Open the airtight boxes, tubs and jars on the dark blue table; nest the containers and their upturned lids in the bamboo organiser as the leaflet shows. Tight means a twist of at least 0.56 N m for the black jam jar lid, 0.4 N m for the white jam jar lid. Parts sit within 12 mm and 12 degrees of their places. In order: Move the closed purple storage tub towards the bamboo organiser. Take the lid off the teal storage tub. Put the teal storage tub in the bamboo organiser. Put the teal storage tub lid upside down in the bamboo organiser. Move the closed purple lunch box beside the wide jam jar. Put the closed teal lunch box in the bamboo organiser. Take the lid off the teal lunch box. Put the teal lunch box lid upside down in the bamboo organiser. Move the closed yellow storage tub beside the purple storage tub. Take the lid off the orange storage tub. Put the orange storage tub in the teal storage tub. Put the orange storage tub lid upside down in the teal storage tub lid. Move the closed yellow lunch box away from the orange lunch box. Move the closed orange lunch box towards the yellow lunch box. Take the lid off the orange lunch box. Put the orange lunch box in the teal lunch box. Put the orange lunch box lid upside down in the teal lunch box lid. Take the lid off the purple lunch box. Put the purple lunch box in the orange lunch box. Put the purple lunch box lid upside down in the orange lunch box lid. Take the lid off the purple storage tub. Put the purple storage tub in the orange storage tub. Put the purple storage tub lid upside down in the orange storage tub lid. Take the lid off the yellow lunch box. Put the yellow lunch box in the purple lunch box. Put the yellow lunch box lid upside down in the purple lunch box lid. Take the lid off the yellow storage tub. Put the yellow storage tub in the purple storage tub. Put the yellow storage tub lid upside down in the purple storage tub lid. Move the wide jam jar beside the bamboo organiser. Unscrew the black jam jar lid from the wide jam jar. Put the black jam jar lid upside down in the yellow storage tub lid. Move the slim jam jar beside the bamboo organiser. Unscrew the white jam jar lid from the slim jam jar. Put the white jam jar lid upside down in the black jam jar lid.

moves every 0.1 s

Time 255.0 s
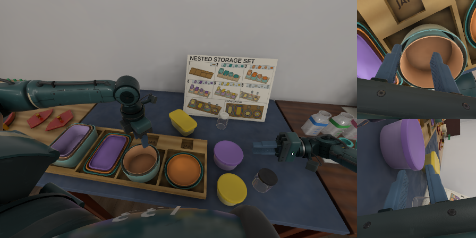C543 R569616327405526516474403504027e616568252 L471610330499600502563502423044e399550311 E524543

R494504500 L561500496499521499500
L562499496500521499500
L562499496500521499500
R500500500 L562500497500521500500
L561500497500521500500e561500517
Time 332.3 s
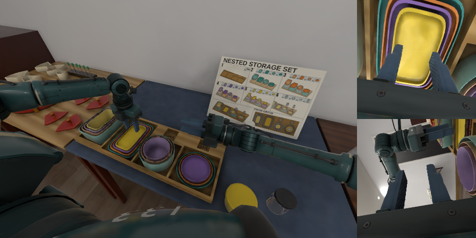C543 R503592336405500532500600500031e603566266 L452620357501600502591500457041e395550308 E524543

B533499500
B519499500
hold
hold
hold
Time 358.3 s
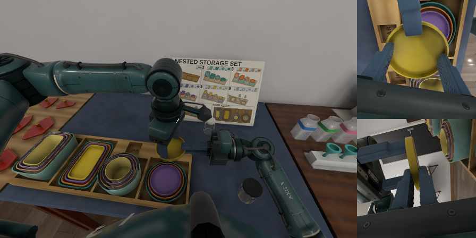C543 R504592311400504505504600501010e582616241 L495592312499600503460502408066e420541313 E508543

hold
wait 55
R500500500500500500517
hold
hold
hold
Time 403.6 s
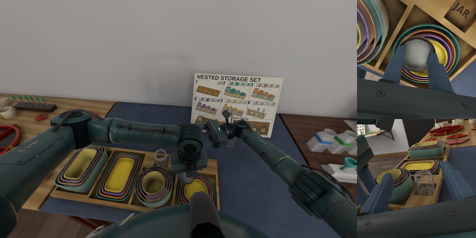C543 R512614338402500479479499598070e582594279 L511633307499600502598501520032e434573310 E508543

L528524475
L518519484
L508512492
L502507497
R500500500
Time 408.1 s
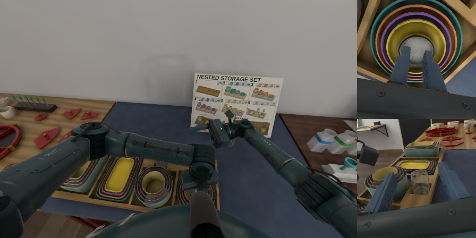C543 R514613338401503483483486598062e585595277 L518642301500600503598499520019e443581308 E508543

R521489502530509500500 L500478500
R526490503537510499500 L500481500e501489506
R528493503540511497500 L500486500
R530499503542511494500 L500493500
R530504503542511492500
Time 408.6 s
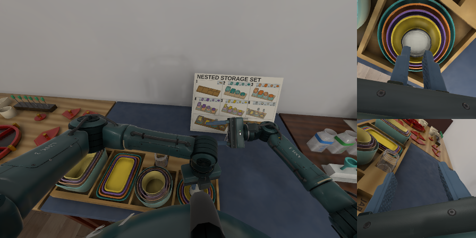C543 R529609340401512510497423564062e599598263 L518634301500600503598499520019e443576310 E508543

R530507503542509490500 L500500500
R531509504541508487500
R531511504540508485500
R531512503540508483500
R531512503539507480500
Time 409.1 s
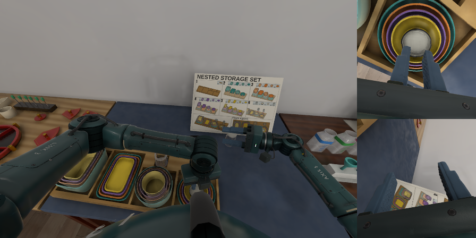C543 R547615342410520539476403494062e606601248 L518634301500600503598500520019e443576310 E508543

R531512503538506478500
R531515503537505475500e499507476
R532518503535505473500
R532522502533504472500
R532526502531504470500
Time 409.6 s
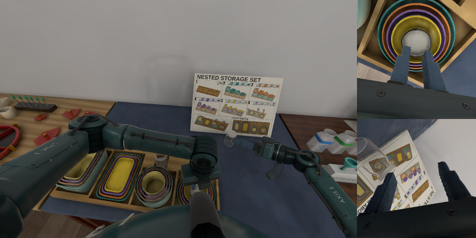C543 R565625344428527563433450445062e606605235 L518634301500600503598500520019e443577310 E508543

R528528504528504471500
R523526506524503473500
R515521507517502479500
R507515508510501486500
R501509507505501493500
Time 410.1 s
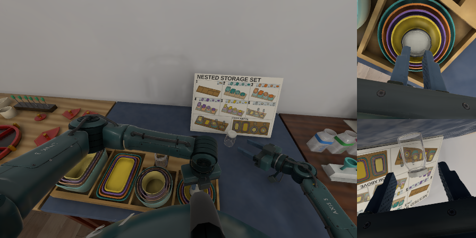C543 R574637347442529576420500439062e600610231 L518634301500600503598500520019e443577310 E508543

R498504506
hold
R499500501
hold
hold
R498501503
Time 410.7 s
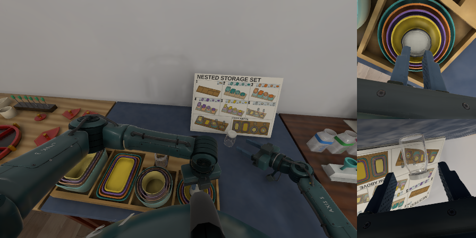C543 R573637348442529576420501440062e599610232 L518634301500600503598500520019e443577310 E508543

R495503507
R492504512
R490505516500500501500
R489506517
R488507516
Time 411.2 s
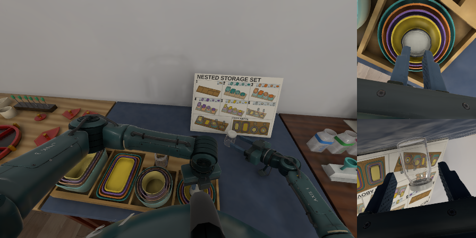C543 R568640356442528576420500439062e595611239 L518634301500600503598500520019e443577310 E508543

R489506515
R490505513
R493503509
R496502506500500499473
hold
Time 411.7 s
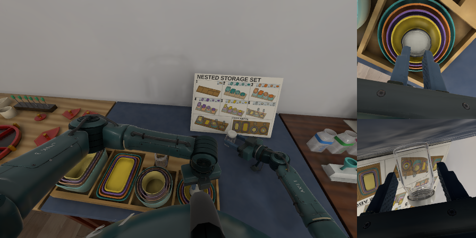C543 R564642361442528576420500439054e591611246 L518634301500600503598500520019e443577310 E508543

R500500500500500500500
R500500500
hold
hold
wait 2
R499495499 L501497504500505500540
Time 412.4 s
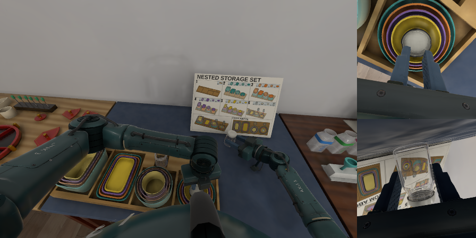C543 R564642361442528576420500440046e591611246 L518634301500600503598500519019e443577310 E508543

R495490496500499500500 L502492510499511500540
R487485490500497500500 L503487518499520501540
R477483483500494500500 L503482525500529501500
R466483474500492500500e504502483 L504477531500537500500
R456485467500490501500 L505475535499542500500
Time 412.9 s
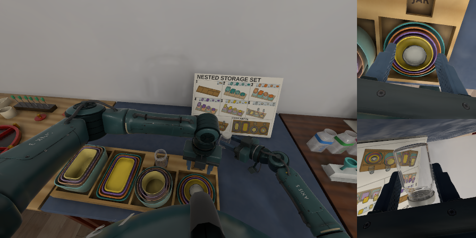C543 R551634352435529570427500432046e594611240 L520625314499600502595501468063e444568313 E508543

R451488464500488501500 L505476534499541500500
R450491462499488500500 L505480531500537500500
R452495463500489500500 L504487524500530500500
R455499466500489501500 L502494517500521500500
R464503473500491501500 L501500510500511500500
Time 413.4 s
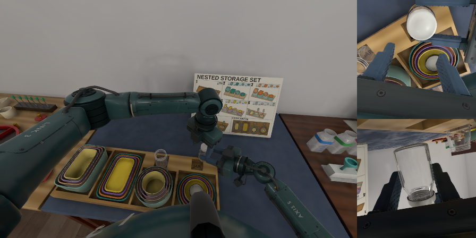C543 R525631332422529555442499418046e594613232 L522617327499600500563501422063e448560315 E508543

R476506482500494500500 L500503504501504500500
R487508490
R495506496500498500500 L500501500500500500500
R499504499
hold
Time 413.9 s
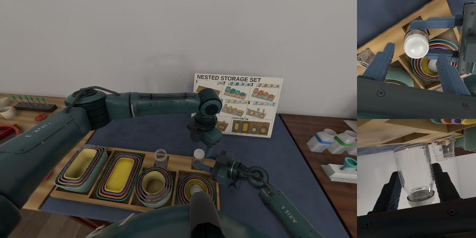C543 R520634328419529551446500416046e592614230 L522618328499600501562501421063e448560315 E508543

hold
hold
R501501501
R501504501
R500506500500500499500
R500508500
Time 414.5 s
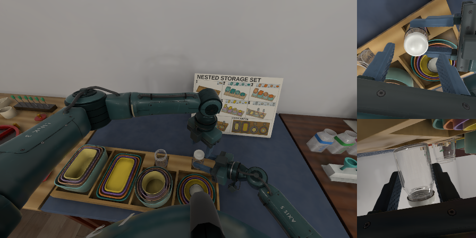C543 R520636328419530551446500416046e592614230 L522618328499600501562501421063e448560315 E508543

R500510500
R500510500
R500509500
R500506500
R501503500
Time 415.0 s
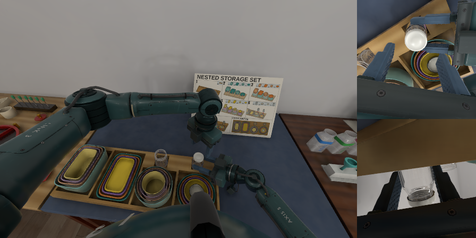C543 R520641329419530551446500416046e590615230 L522618328499600501562501421063e448560315 E508543

hold
R500500500
hold
L500501500
L500505500
L500511500
L500518499e500504499
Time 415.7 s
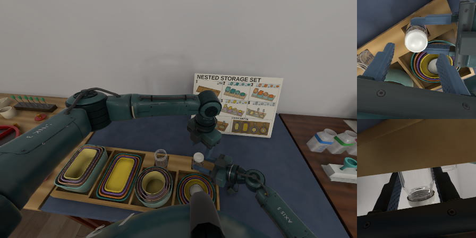C543 R521641329420530551446500416046e590615230 L522620328499600501562501421063e448562315 E508543

L499523499501501500500e500508498
L500523500e500511497
L500521500e501510497
L500514500
L500507500500499500466
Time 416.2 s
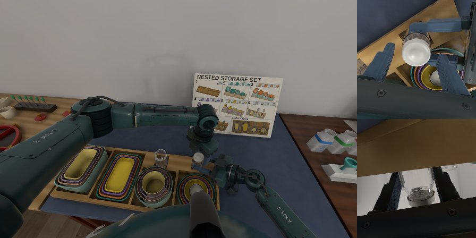C543 R521641329419530551446500416046e590615230 L522631328499600502561502421063e449566314 E508543

L500503500
hold
hold
hold
hold
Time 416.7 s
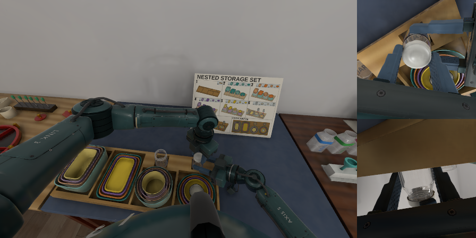C543 R521641329419530551446500416046e590615230 L522632328499600502562502421040e449566314 E508543

hold
hold
L500500500500492499500
L500499500500480499500
L500499500500464500500
R500501501500502500500 L500500500500451500500
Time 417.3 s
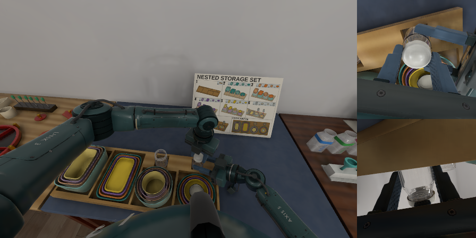C543 R520640328419530550447501415046e590615231 L522632328499600502587502451040e449568313 E508543

L500500500500446499500e499507498
L500499500500446499500
L500499500500447500500
L500499500500447500500e499507497
L500499500500447500500
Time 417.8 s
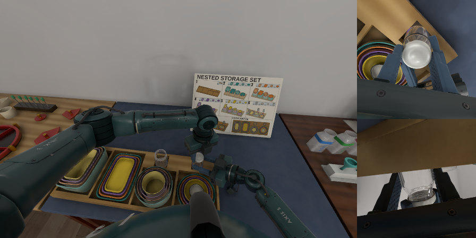C543 R520641329420530552446501416046e590615230 L522632328499600500587500549040e448572312 E508543

L500499500500448500500
L500499500500455500500e500506498
L500499499500466500500
L500498499500481500500
L500496499
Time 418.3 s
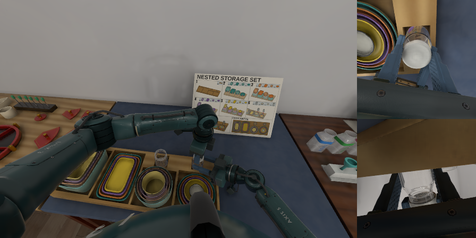C543 R520641329420530552446500416046e590615230 L522631328500600500542500591040e448575310 E508543

L500494500
L500494500
L500496500
hold
hold
hold
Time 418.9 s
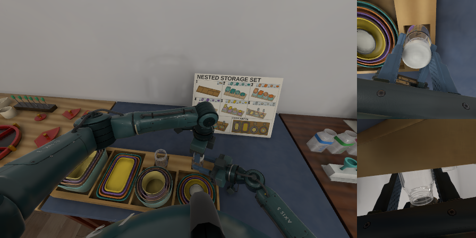C543 R520641329420530552446500416046e590615230 L522629328500600500543500591040e448575311 E508543

R501501500500500500510
R501501500500500500509
hold
R499499500
R501498499 L500498500500502500500
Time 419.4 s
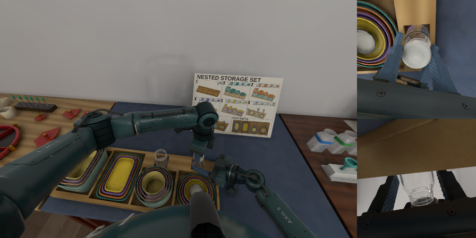C543 R521641329420530552446500416056e590615230 L522629328500600500543500590040e448575311 E508543

R505497497 L500495500500505500500
R510495494 L500491500500512500500
R514490491501498502500 L500488500500522500500
R516481491502495505504 L500486501501532500500
R516470493504492509500 L500486501501541500500
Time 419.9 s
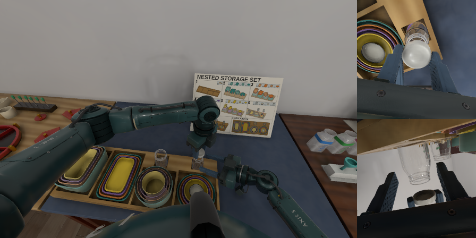C543 R527634325416524548450500413059e594613227 L522622328500600501576499565040e448571312 E508543

R514461495506489512500 L500487500500547501500e500485505
R510458499507487514500 L500488500500549501500e500484505
R507462501506488513500 L500489500500546500500e498486504
R504472501504491510500 L500490500500542500500e499489503
R502484500503495506500 L500491500501534501500e501489503
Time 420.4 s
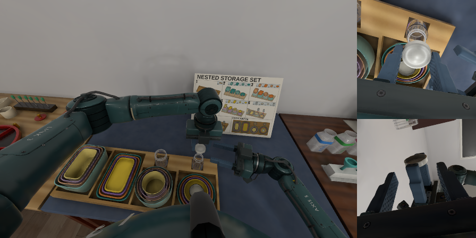C543 R532615324405501532468500405059e596612232 L522616328499600502599501486040e448563315 E508543

L500494500501523501500
L500496500500513500500
hold
L500500500500501500500
hold
R500500500
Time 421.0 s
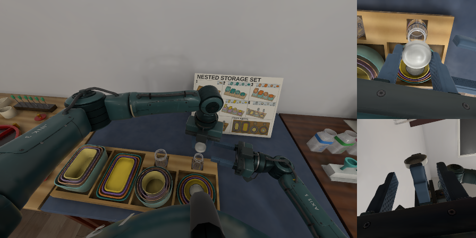C543 R532614324405500531469501405059e595612233 L522615328499600503595502469040e448561315 E508543

hold
R499500501
R496500502
R491500503
R486500505
R482500507499499501500
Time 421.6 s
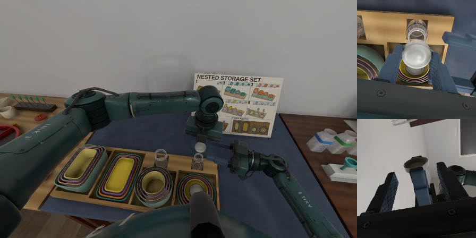C543 R527614326405499531469500405059e593613234 L522615328499600503595502469040e448561315 E508543

R481500507
R482500506500500500500
R487500504
R492500503500500500470
hold
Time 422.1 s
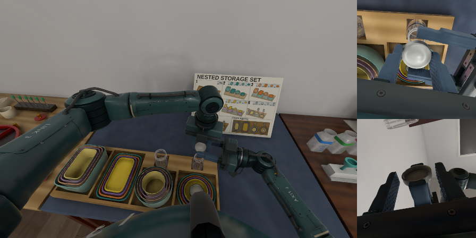C543 R520614328405499530470500405050e589614239 L522615328499600503595502469040e448561315 E508543

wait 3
L499500500
hold
hold
L500500500500500500515
hold
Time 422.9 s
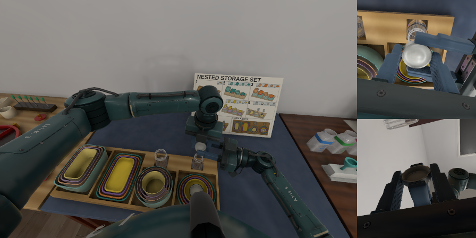C543 R520614329405499530470500405040e589614239 L522615328499600503595502469047e447561315 E508543

hold
hold
L500497500
L500493500
L500486500
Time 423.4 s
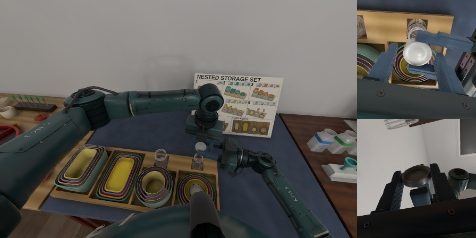C543 R520614328405499530470500405040e589614239 L522613328499600503595502469055e447561315 E508543

L500477500
R500500500497500501500 L500470500499500500460
R500500500491500502500 L500468500499500500460
R500500500482500505500 L500473500499500500460
R499499500471500509500e503498500 L500480500499500500460
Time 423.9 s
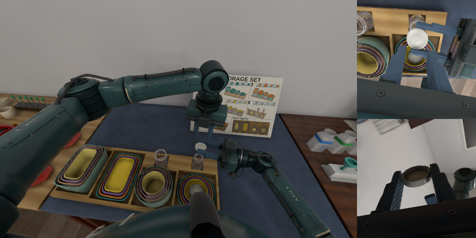C543 R520614328405500530471478407040e590613239 L522598328499600501595501469026e448554316 E508543

R500500500462501512500 L500489500
R500500500456501514500 L500495500
R500500500453500515500
R500499500453500515500
R500500500453500515500
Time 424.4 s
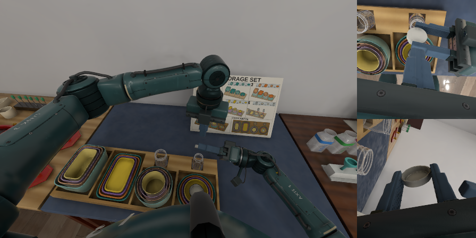C543 R520614328405500531487410459040e595611240 L522596327499600501595501469000e448552317 E508543

R500500500453501515500
R500501500452501515500
R500500500452500515500
R500500500453500515500
R501501500453500515500
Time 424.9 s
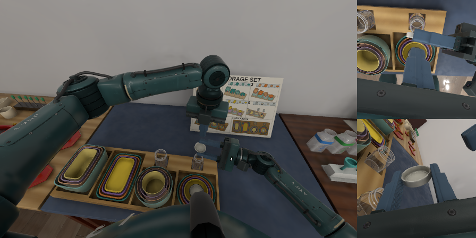C543 R520614328405500531515413546040e602606243 L522596327499600501595501469000e448553317 E508543

R501500500453501515500
R500500500453501515500
R499500499455500515500 L500503500
R500500500458500514500 L500508500
R500500501467500510500 L500516500
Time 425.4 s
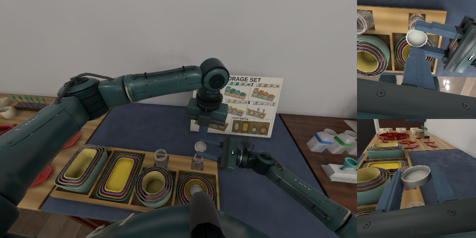C543 R520614328405500531530483594040e608600247 L522598327499600501595501469000e448553317 E508543

R500500500478500507500 L500523500
R500500500487500504500 L500523500
L500517500
L500510500
R500500500500500500500 L500505500
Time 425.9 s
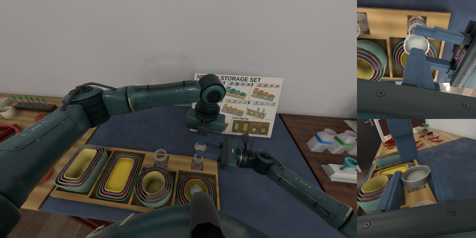C543 R519615328405501531531500595040e609598248 L522607327499600501595501469000e448559316 E508543

hold
hold
hold
L500506500501500500500
L500512500
L500513500
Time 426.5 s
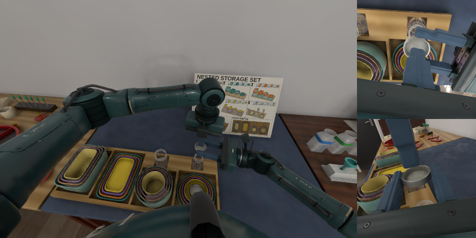C543 R519615328405501531531500595040e609598248 L522610327499600502595502469000e447560315 E508543

L500510500e499500500
L500505500e499499500
L500502501500500500526
hold
hold
